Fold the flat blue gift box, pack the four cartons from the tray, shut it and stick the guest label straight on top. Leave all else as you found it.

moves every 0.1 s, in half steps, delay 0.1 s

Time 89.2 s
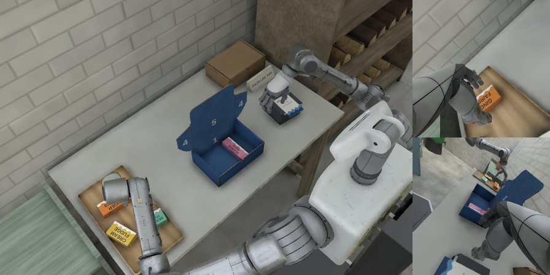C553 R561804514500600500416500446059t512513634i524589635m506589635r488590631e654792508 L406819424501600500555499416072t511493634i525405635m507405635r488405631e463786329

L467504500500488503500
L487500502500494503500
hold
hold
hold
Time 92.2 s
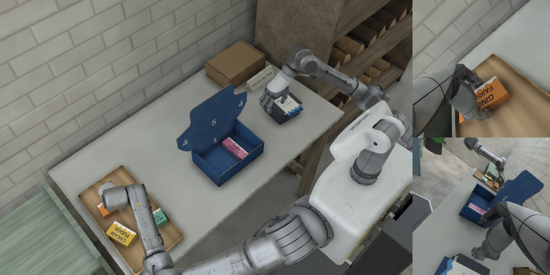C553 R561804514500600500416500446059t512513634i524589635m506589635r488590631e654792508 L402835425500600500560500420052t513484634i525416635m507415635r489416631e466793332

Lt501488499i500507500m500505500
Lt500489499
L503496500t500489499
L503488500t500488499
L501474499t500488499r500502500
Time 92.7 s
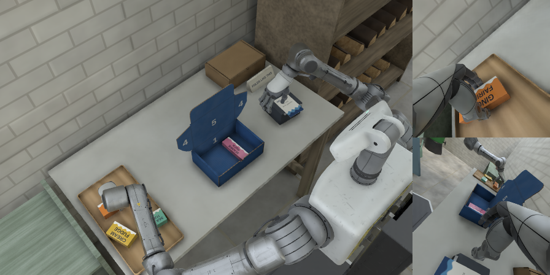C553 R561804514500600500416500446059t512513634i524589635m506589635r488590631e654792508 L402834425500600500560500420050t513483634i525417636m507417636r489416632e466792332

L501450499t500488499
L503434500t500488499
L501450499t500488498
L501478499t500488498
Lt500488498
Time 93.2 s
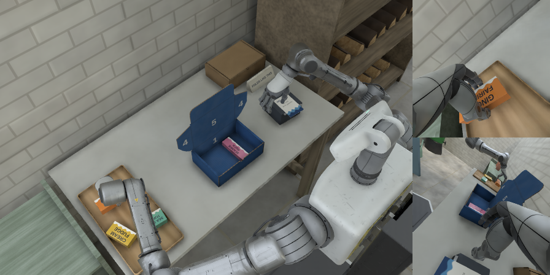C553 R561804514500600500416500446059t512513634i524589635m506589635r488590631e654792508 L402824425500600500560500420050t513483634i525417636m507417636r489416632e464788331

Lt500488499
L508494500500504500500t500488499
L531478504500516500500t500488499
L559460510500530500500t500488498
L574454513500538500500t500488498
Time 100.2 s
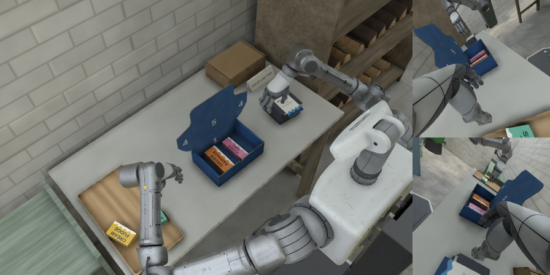C553 R561804514500600500416500446059t512513634i524589635m506589635r488590631e654792507 L450815424500600501432501427073t511494634i525404636m507405635r488404631e460777325

L418506427499488501500
L418506427500488500500
L418508427500488500500
L418510427499488501500
L418510429499486501500
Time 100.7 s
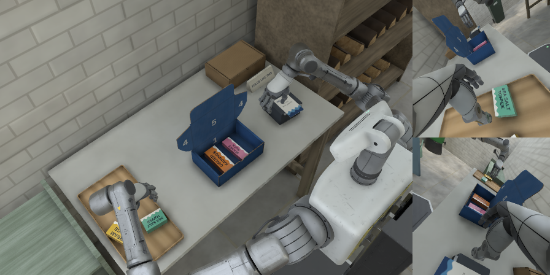C553 R561804514500600500416500446059t512513634i524589635m506589635r488590631e654792507 L429817405501600501440501420073t511494634i525404636m507405635r488404631e461772316

L426512433499486501500
L435512441499488501500
L455508460499492501500
L476504479
L491500492499498501500
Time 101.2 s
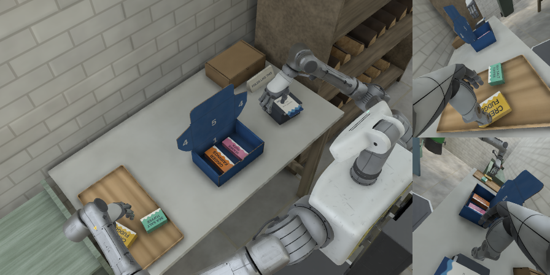C553 R560804514500600500416500446059t512513634i524589635m506589635r488590631e654792507 L412820391501600501448501414073t511494634i525404636m507405635r488404631e461771315

hold
hold
hold
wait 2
L504496501
hold
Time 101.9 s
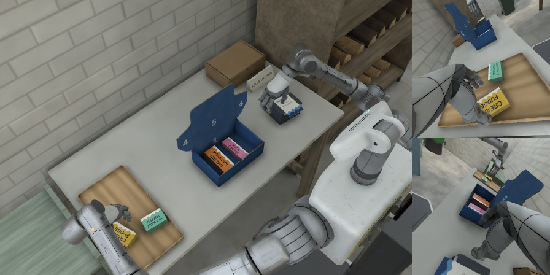C553 R561804514500600500416500446059t512513634i524589635m506589635r488590631e654792508 L411820391500600500449500414073t511494634i525404636m507405635r488404631e461771315

hold
hold
L501532501
L501564501
L501572501
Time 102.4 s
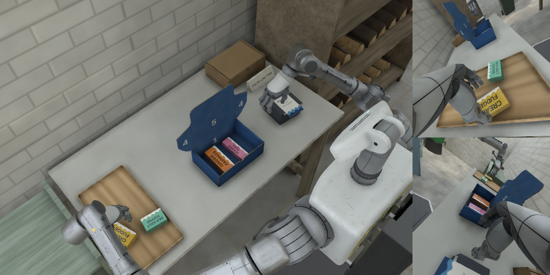C553 R561804514500600500416500446059t512513634i524589635m506589635r488590631e654792508 L411827391500600500449500414073t511494634i525404636m507405635r488404631e462774316

L500554500
L501530499
hold
hold
L503498500500498500500t500501500i500501500m500502500r500502500
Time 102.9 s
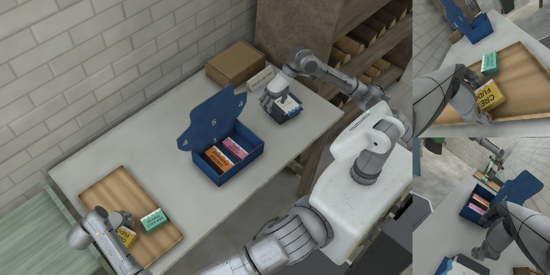C553 R561804514500600500416500446059t512513634i524589635m506589635r488590631e654792507 L411834391500600500449500414073t511494634i525404636m507405635r488404631e463778317

Lt501497500i500505500m500505500r500505500
Lt501493500i500508500m500508500r500509500
Lt502490500i500510500m500510500r500510500
Lt502490500i500510500m500511500r500511500
Lt502491500i500505500m500505500r500505500
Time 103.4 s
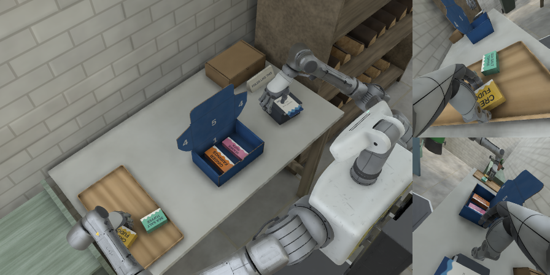C553 R561804514500600500416500446059t512513634i524589635m506589635r488590631e654792508 L411834391500600500449500414054t513485634i525415636m507416636r489416631e463778317

L501498499t500502500i500505500m500499500r501500500
Lt500498499i499502499m500501499r500501500
Lt500493499i499504499m499503499
Lt501488498i499505499m499504499
Lt500489499
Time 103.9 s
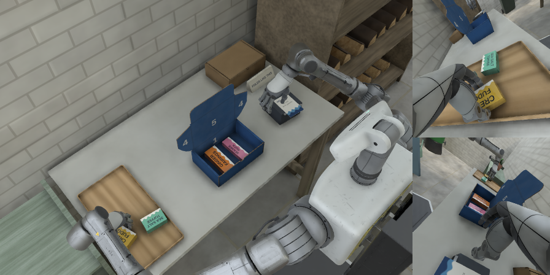C553 R561804514500600500416500446059t512513634i524589635m506589635r488590631e654792508 L411834391500600500449500414051t513484634i525417635m506417635r489417631e463778317

Lt500489499i500507499m500506499r500502500
L503496500t500489499
L503488500t500489499
L501474499t500489499r500502499
L501450499t500488499
L503434500t500488499
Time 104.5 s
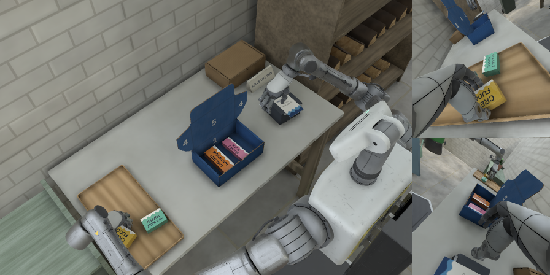C553 R560804514501600500416501446059t512513634i524589635m506589635r488590631e654792508 L411830391500600500449500414050t513484634i525418635m506418635r489417631e462776316

L503450500t500488499i499506500r500501500
L503478500t500488499
Lt500488498
L503496500t500488498
L509494505t500488498
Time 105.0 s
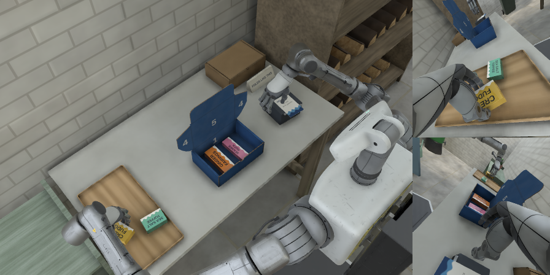C553 R560804514501600500416501446059t512513634i524589635m506589635r488590631e654792508 L411824391500600500449500414050t513484634i525418636m506418635r489417631e462773315

L535478526500504500500t500488499
L567464552500508500500t500488499e497496503
L584458568500510500500t500488499e496496507
L589462572500510500500t500488499e495500514
L589470574500510500500t500488499
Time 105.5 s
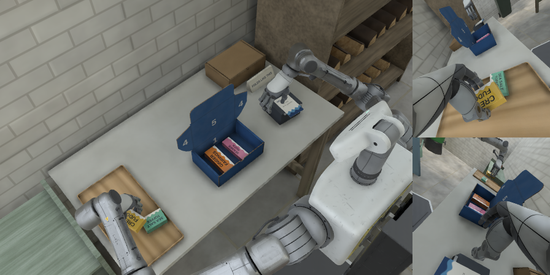C553 R561804514501600500416501446059t512513634i524589635m506589635r488590631e654792507 L426817404500600500444500417050t513484634i525418636m506418635r489417631e461772316

L589478574501510499500t499488499
L589482574501510499500t499488498m500504499
L590484573503510500500t499488498
L592486574503512500500t499488498
L592486574501512499500t499488499
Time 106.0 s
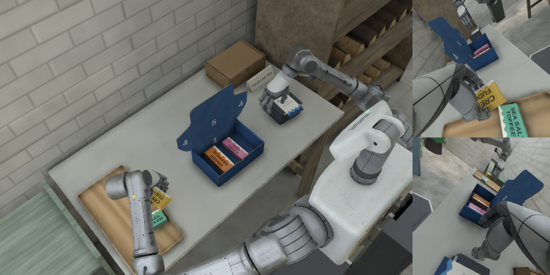C553 R561804514501600500416501446059t512513634i524589635m506589635r488590631e654792507 L449813423500600500437500423050t513484634i525418636m506418635r489417631e460776325

L590488573501510499500t499488499
L590490573500510500500t499488499
L590492573500510500500t499488499
L590490573501510499500t499488498
L590492573501508499500t499488498
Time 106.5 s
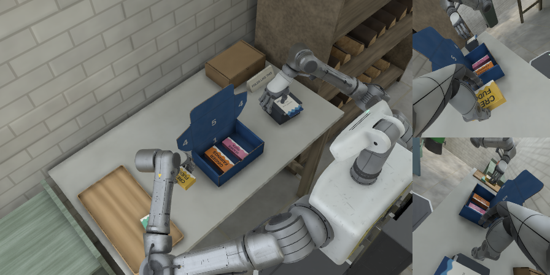C553 R561804514501600500416501446059t512513634i524589635m506589635r488590631e654792507 L471811442500600499430499429050t513484634i525418636m506418635r489417631e459781343

L589494572503506500500t499488498
L589496572503506500500t499488499
L590498573501508499500t499488499
L590498573500508500500t499488499
L590500573501506501500t498488499
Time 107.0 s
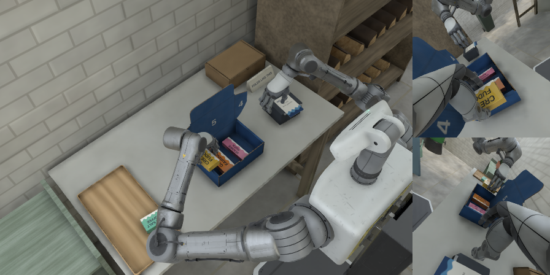C553 R561804514501600500416501446059t512513634i524589635m506589635r488590631e654792507 L494811462500600499425500433050t513484634i525418636m506418635r489417631e462786365

L589500572503504500500t498488498
L587502570501504499500t498488498i500506499
L577504561t498488498
L565512550t498488499
L552524541503500500500t498488498
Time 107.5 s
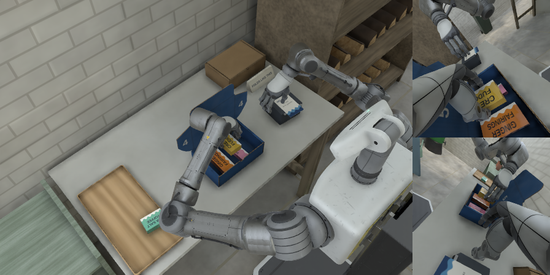C553 R561804515500600500416500446059t512513634i524589635m506589635r488590631e654792507 L515812479500600499423499436050t513484634i525419636m506418635r489417631e470788385

L540538533t498488498
L522558517t498488498
L507570504t498488499
L500560494t498488499
L498538496t498488499
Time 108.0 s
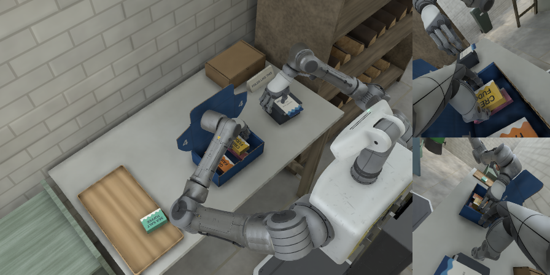C553 R561804515500600500416500446059t512513634i524589635m506589635r488590631e654792507 L521827484500600499423500436050t513484634i525419636m506418635r489417631e476795388

L498516496t498488498
L500504497t498491499i500504500m500503500
Lt499497500i500501500m500501500r500501500
Lt500501500i500499500m500499500r500499500
hold
Li500499500m500499500r500499500
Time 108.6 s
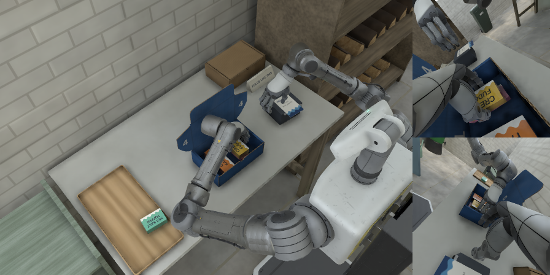C553 R561804515500600500416500446059t512513634i524589635m506589635r488590631e654792507 L520829484500600500423500436054t513486634i525417636m507416635r489416631e477796387

Lt500501500i500499500m500499500r500498500
Lt500503500i500497500m500497500r500497500
Lt499506500i500493500m500494500r500493500
Lt499503500m500494500
Lt500501500
Lt500498500
hold
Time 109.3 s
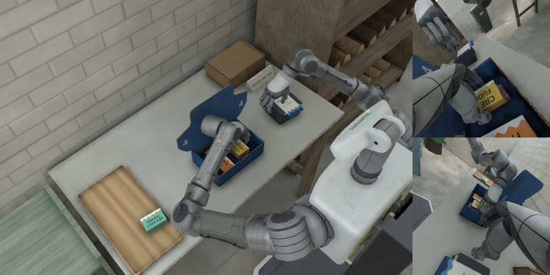C553 R561804514500600500416500446059t512513634i524589635m506589635r488590631e654792507 L520829484500600500423500436063t512489634i525410636m507409635r489409631e477796387

hold
Li499500500
hold
L498498496
L497498495
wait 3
L498454496
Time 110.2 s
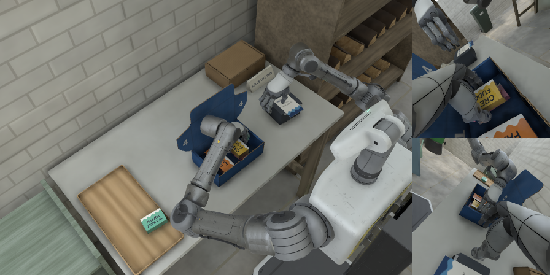C553 R561804514500600500416500446059t512513634i524589635m506589635r488590631e654792507 L520829483500600500423500436063t512489634i524410636m507409635r489409631e477796387

L490414491500496500500
L460420467500488500500e470476476
L430458440500478500500t500502500i500498500m500498500r500498500e465494434
L410484424500472500500t499504500i500495500m500495500r500495500e464502408
L407490421500470500500m500496500r500496500
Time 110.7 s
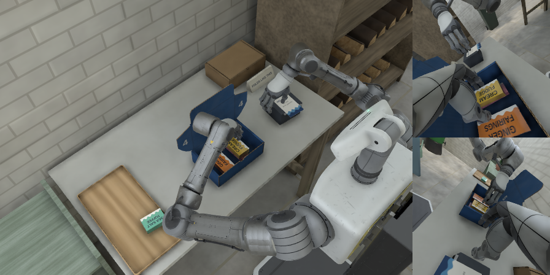C553 R561804514500600500416500446059t512513634i524589635m506589635r488590631e654792507 L508815474500600501433500426067t512491634i525407636m507407635r489407631e469792376

L411494423499470499500
L414496423499468499500
L412498421497466500500
L414498420499466501500
L418498421499464501500
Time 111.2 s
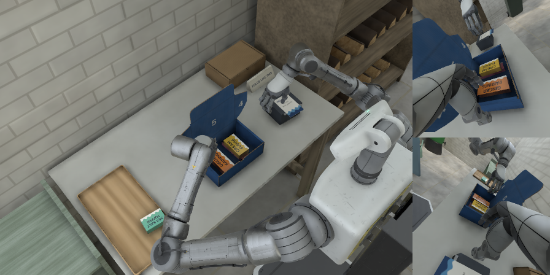C553 R561804514500600500416500446059t512513634i524589635m506589635r488590631e654792507 L485814454500600500457500410071t511493634i525405636m507405635r488405631e464790349

L422500419500462500500
L426502423500460500500e509498412
L431504427499460501500e513500420
L435506431499462501500e515498430
L438506434499462501500
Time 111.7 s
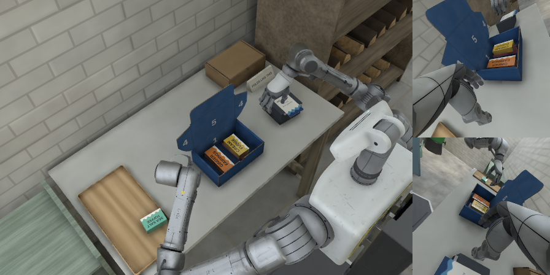C553 R561804514500600500416500446059t512513634i524589635m506589635r488590631e654792507 L466815435500600500490501400071t511493634i525405636m507405635r488405631e466789326

L440506435500460500500
L444506436500460500500
L446508438499460501500
L449510440499460501500
L452510443499462501500
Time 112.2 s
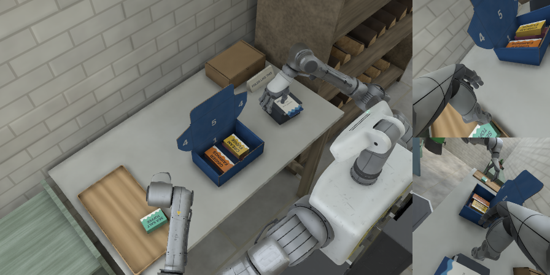C553 R561804514500600500416500446059t512513634i524589635m506589635r488590631e654792507 L451817419500600501526500403071t511493634i525405636m507405635r488405631e471788310

L453510444500462500500
L458510448500464500500
L465510455499468501500
L477506469499478501500
L488502481499486501500
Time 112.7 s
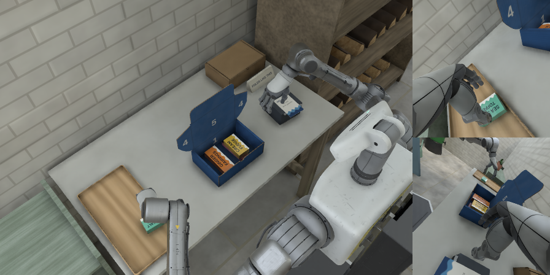C553 R561804514500600500416500446059t512513634i524589635m506589635r488590631e654792507 L441820407500600501552501415071t511493634i525405636m507405635r488405631e477790302

L497502492
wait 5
L503498500
hold
hold
hold
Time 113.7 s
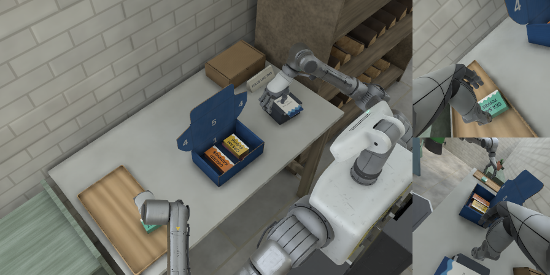C553 R561804514500600500416500446059t512513634i524589635m506589635r488590631e654792508 L440820406500600500555500416071t511493634i525405636m507405635r488405631e477790302

L500530497
L500560494
L501564496
L501546499
L501538499
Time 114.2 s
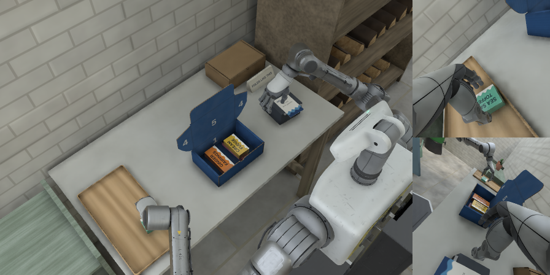C553 R561804514500600500416500446059t512513634i524589635m506589635r488590631e654792508 L440831406500600500555500416071t511493634i525405636m507405635r488405631e481795302

L501534499500500500500
L501522499
hold
hold
Lt500499500m500502500r500502500
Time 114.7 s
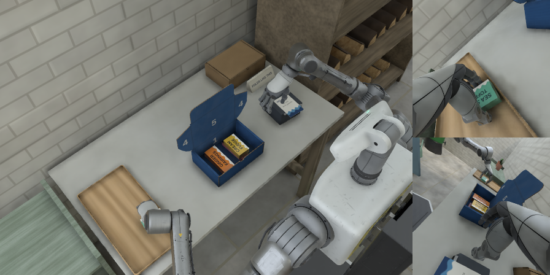C553 R561804514500600500416500446059t512513634i524589635m506589635r488590631e654792508 L440836406500600500555500416071t511493634i525405636m507405635r488405631e483798302

Lt501496500i500504500m500505500r500506500
Lt501493500i500507500m500508500r500509500
Lt502490500i500510500m500510500r500510500
Lt502490500i500510500m500511500r500506500
Lt501492500i500504500m500505500r500505500
Lt500501500m500501500r500505500
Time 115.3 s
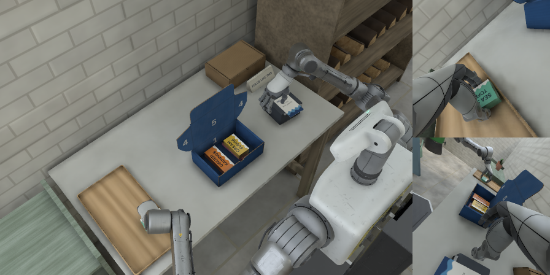C553 R561804514500600500416500446059t512513634i524589635m506589635r488590631e654792507 L440836406500600500555500416052t513484634i525416636m507416636r489416631e483798302

Lt500496499i500502499m500501499r500502500
Lt500491499i500505499m500503499r500501500
Lt501487498i500506499
Lt501488498m500503499
Lt501488498i500507499m500505499
L503496500t501488499
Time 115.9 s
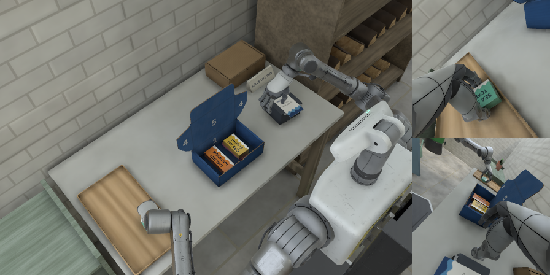C553 R561804514500600500416500446059t512513634i524589635m506589635r488590631e654792508 L440836406500600500555500416050t513483634i525417635m507417635r488417631e483798302

L503488500t501488499
L501476499t501488499
L501452499t501488498
L503436500t501488498e479476505
L500450500t501488498
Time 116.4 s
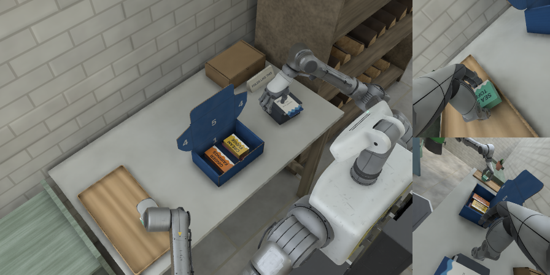C553 R561804514500600500416500446059t512513634i524589635m506589635r488590631e654792507 L440828406500600500555500416050t513484634i525417635m507417635r488417631e480794301

L503478500t501488499
L501496499
hold
hold
hold
L518482516500516500500
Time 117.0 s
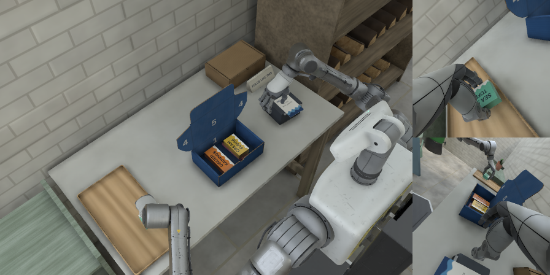C553 R561804514500600500416500446059t512513634i524589635m506589635r488590631e654792507 L440826406500600500555500416050t513484634i525417635m507417635r489417631e480793302

L534466534500530500500
L543460544500538500500
L545466546500540500500
L543472544500540500500
L545478546501538499500
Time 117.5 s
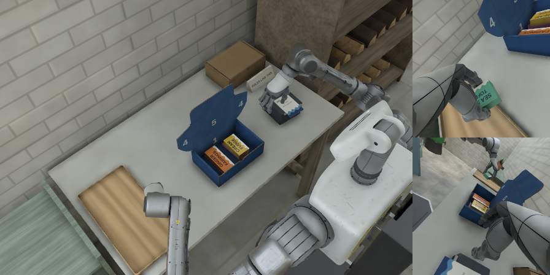C553 R561804514501600500416500446059t512513634i524589635m506589635r488590631e654792507 L449819416500600499526500404050t513484634i525417635m507417635r489417631e472787307

L545482546501538499500
L545484546501540499500
L543486544500538500500
L542488543500538500500
L542488543501538499500
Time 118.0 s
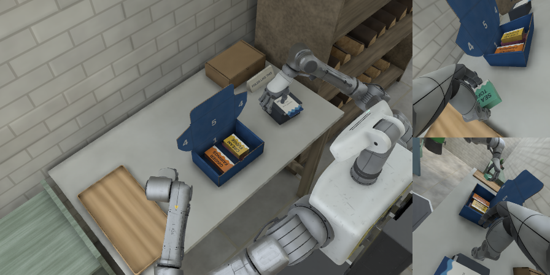C553 R561804514501600500416501446059t512513634i524589635m506589635r488590631e654792507 L460816428500600499493499400050t513484634i525417635m507417635r489417631e466785318

L542488543501538499500
L543490544500538500500
L546490547500538500500e487508569
L548490548501538499500
L551492551501538499500
